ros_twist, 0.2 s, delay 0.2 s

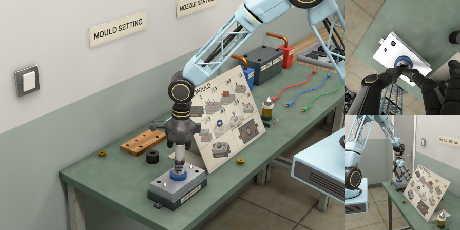R 466 443 116, 0 1 -100, 73 -68 -1, 0, tips 0 -11 174, 30 116 164, 0 5 174, -30 112 168. Base. Camera -573 1440 1023, 65 -61 -45, -67 -74 2

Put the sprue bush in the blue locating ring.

twist: {linear: {x: 0.002, y: -0.002, z: 0.009}, angular: {x: 0.00, y: 0.00, z: 0.00}}
gripper: {position: 0.000}
thumb: {thumb_x: 0.000, thumb_y: 0.049, thumb_z: -0.018}
index: {index_x: 0.000, index_y: -0.007, index_z: 0.003}
middle: {middle_x: 0.000, middle_y: -0.049, middle_z: -0.032}
ring: {ring_x: 0.000, ring_y: -0.004, ring_z: 0.005}
cmd_vel: {linear: {x: 0.000, y: 0.000}, angular: {z: 0.00}}
